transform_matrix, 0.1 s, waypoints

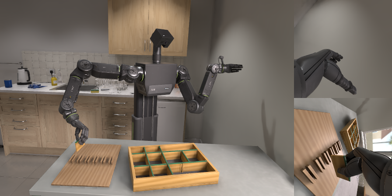R 350 -606 110, 46 -26 -85, 41 91 -6, 2, tips 13 31 105, 17 48 105, 3 44 105, -10 41 102, -23 42 92. L 399 476 483, 77 63 3, 63 -77 0, 81, tips 13 10 103, 18 -89 104, 3 -90 105, -11 -90 102, -24 -88 86. Base. Camera 1294 -730 578, -86 45 -24, 46 89 3
right matrix: -0.789 0.410 0.458 0.350 0.320 0.910 -0.263 -0.606 -0.525 -0.061 -0.849 0.110; gripper: 0.002; thumb: 0.013 0.031 0.105; index: 0.017 0.048 0.105; middle: 0.003 0.044 0.105; ring: -0.010 0.041 0.102; little: -0.023 0.042 0.092
left matrix: -0.021 0.632 0.775 0.399 -0.021 -0.775 0.632 0.476 1.000 -0.002 0.030 0.483; gripper: 0.081; thumb: 0.013 0.010 0.103; index: 0.018 -0.089 0.104; middle: 0.003 -0.090 0.105; ring: -0.011 -0.090 0.102; little: -0.024 -0.088 0.086
base: 0.000 0.000 0.000

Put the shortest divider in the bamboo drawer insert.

right matrix: -0.784 0.410 0.466 0.398 0.319 0.910 -0.265 -0.547 -0.533 -0.059 -0.844 0.117; gripper: 0.000; thumb: 0.012 0.036 0.103; index: 0.018 0.046 0.105; middle: 0.003 0.042 0.104; ring: -0.011 0.040 0.102
left matrix: -0.023 0.632 0.775 0.398 -0.020 -0.775 0.632 0.476 1.000 -0.001 0.030 0.482
